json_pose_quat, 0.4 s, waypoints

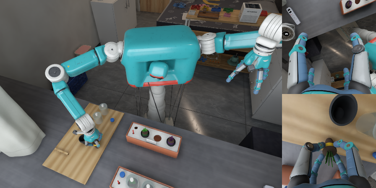R 392 -420 69, 0 0 -100, -61 79 0, 34, tips 0 -22 124, 24 0 123, 0 26 123, -26 0 123. L 389 302 501, 0 0 -100, 0 -100 0, 126, tips 0 73 123, 73 0 123, 0 -73 123, -73 0 123. Base. Camera 866 -138 967, -68 1 -73, 6 100 -4
{"right": {"position": [0.392, -0.420, 0.069], "rotation": [0.000, 0.322, -0.947, 0.001], "gripper": 0.034, "thumb": [0.000, -0.022, 0.124], "index": [0.024, 0.000, 0.123], "middle": [0.000, 0.026, 0.123], "ring": [-0.026, 0.000, 0.123]}, "left": {"position": [0.389, 0.302, 0.501], "rotation": [0.000, -1.000, 0.000, 0.001], "gripper": 0.126, "thumb": [0.000, 0.073, 0.123], "index": [0.073, 0.000, 0.123], "middle": [0.000, -0.073, 0.123], "ring": [-0.073, 0.000, 0.123]}, "base": [0.000, 0.000, 0.000]}

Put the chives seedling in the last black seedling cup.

{"right": {"position": [0.390, -0.427, 0.102], "gripper": 0.033, "thumb": [0.000, -0.020, 0.123], "index": [0.022, 0.000, 0.123], "middle": [0.000, 0.025, 0.123], "ring": [-0.021, 0.000, 0.123]}}
